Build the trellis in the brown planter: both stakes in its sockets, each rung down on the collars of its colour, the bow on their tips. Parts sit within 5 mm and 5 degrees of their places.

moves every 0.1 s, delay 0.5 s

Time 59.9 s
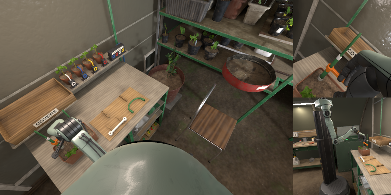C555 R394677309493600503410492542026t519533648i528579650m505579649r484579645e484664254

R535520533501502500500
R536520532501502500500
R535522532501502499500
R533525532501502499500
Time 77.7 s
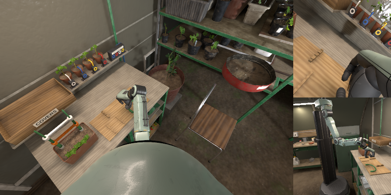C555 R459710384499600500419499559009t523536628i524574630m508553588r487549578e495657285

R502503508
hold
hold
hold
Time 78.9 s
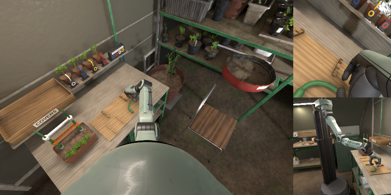C555 R468720403500600500421500562010t522536629i524577630m508553590r487548580e497645304

R499516499
R500515500
R500513500
R500510500500500499500
R500506500
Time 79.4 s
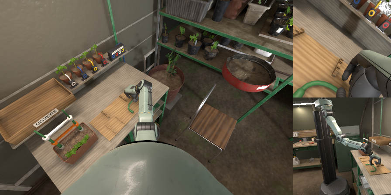C555 R468722403500600500421500562010t522536629i524577630m508553590r487548580e497645305

R500503500
R500502500
hold
hold
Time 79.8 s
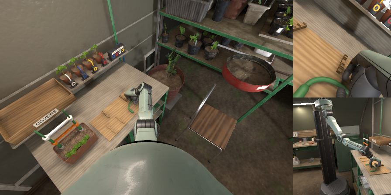C555 R468728403500600500421500562010t522536629i524577630m508553590r487548580e497643307

Rt500501500i500499500
Rt500504500i500496501
hold
Rt500504500i500495500
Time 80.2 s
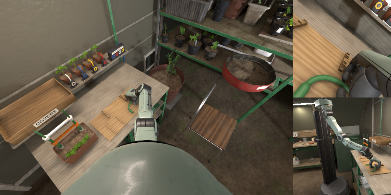C555 R468730403500600500421500562010t522536629i524577630m508553590r487548580e496642308

Ri501495500
Ri501495500
Rt500502500i501495500
Rt500503500i500495500
Rt500501499i500498499
Rt501505497i501496497m500500497r500500497
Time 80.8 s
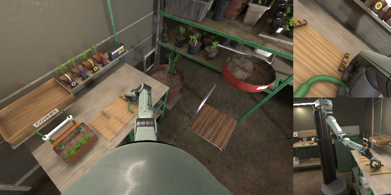C555 R468730403500600500421500562004t522539629i524573631m508553590r487548580e496642308

Rt501509495i502492495m500499496r500500496
Rt501510495
Rt501511495i501490495m500500496r500500496
Rm500500496
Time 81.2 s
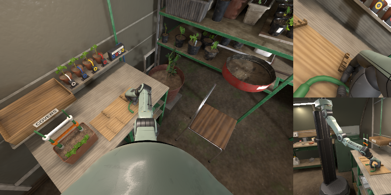C555 R468730403500600500421500562000t522541629i525568631m508553590r487548580e496642308

Rm500500496r500500497
Rm500500496r500500497
Rm500500496r500501497
Rr500497498
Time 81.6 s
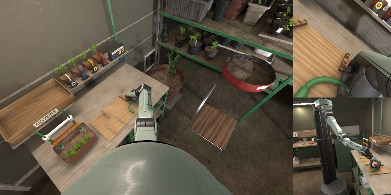C555 R468730403500600500421501562000t522542628i525567630m508552586r487548576e496642308

hold
Ri502490495
hold
hold
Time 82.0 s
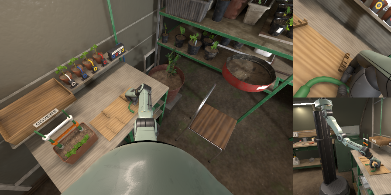C555 R468730403500600500421500562000t522543628i525567630m508552582r487548573e496642308

hold
hold
hold
hold
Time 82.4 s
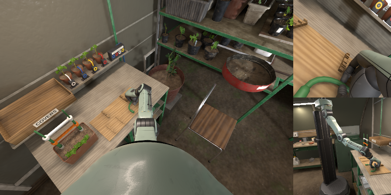C555 R468730403500600500421500562000t522543628i525567630m508552579r487546571e496642308

hold
R500496500503500500500
R500490499507500500500
R499485496511501500500
R497482494513502501500
R494481489514503501500
R490481486514505501500
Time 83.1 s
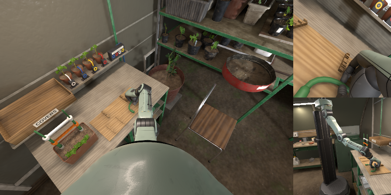C555 R468730403500600500421500562000t522543628i525566630m508552579r487546571e496642308

R487479482515506502500
R483474478516506503500
R481470474516506505500
R479467472516506506500
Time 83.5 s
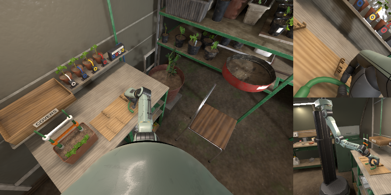C555 R467723402500599517423489563000t522543628i525566630m508552579r487546571e496651295

R477465472516506508500
R476464471515505509500
R477464471514504510500
R477464471514503511500
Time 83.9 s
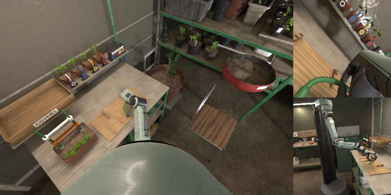C555 R460712394499592539429472565000t522543628i525566630m508552579r487546571e495661273

R476464471514501512500
R476464471513499512500
R476464472512498513500
R476465472511498514500
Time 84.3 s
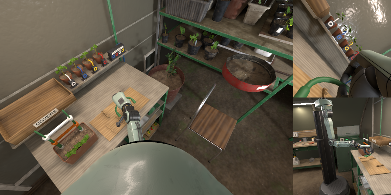C555 R450696383493580559439450561000t522543628i525566630m508552579r487546571e496665252

R480471477509498512500
R487483487506498507500
R493493494
R495496497501499502500
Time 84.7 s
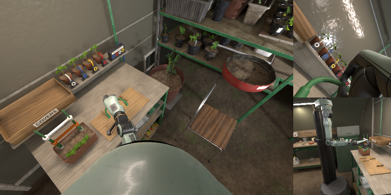C555 R440680371481565574450429550000t522543628i525566630m508552579r487546571e501665237

R496495497502499502500
R496495496502499502500
R496496496
R497496497501499501500
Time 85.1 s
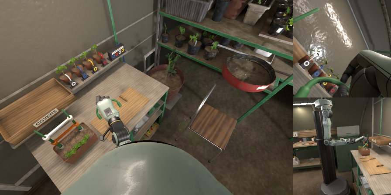C555 R433669363471553579460418541000t522543628i525566630m508552579r487546571e504664231

R497496497501499502500
R497496497501499502500
R498496497501500502500
R498496497502500502500
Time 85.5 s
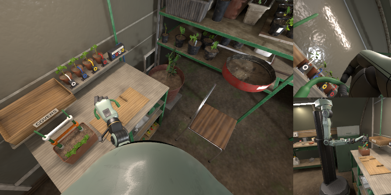C555 R432667361469551580462416539000t522543628i525566630m508552579r487546571e505664230

R497496497502499502500
R496496496
R496496496501498501500
R497496497502499502500
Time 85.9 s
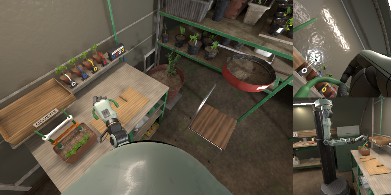C555 R430665360467549581463415537000t522543628i525566630m508552579r487546571e506664230

R497496497502499502500
R493491493503497504500
R485479484506495509500
R479471477509493513500
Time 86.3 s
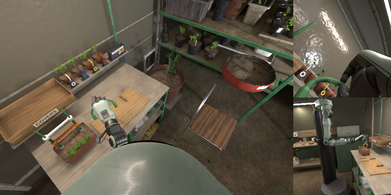C555 R429663359466547581465413535000t522543628i525566630m508552579r487546571e506664229

R476469475510493514500
R474470476509492514500
R474472478509491514500
R474474479509490514500
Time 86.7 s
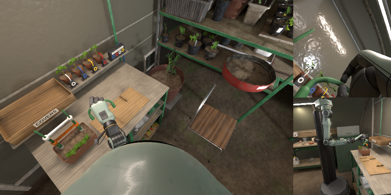C555 R426660356461541582469410531000t522543628i525566630m508552579r487546571e507664229

R473475479508490513500
R471474479507490512500
R467474479506490508500
R463474480505490505500
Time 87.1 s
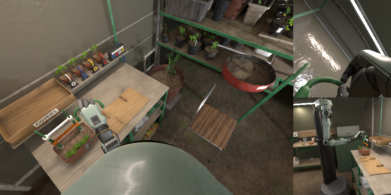C555 R415645345446520581487402515000t522543628i525566630m508552579r487546571e509664230

R461475480504491504500
R462479482503491504500
R467484484502492503500
R476492488501494501500
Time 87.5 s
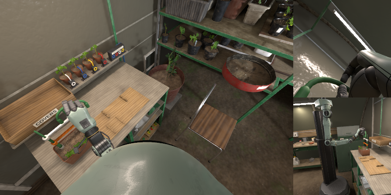C555 R402633336433500574504400503000t522543628i525566630m508552579r487546571e506665236

R487503494499497499500
R496509498
hold
R500501500500499499500
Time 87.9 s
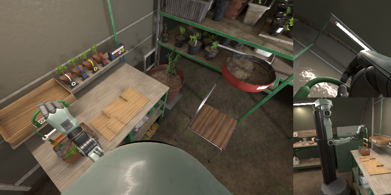C555 R385623327424491564510401498000t522543628i525566630m508552579r487546571e499665243

R500500500
hold
hold
hold
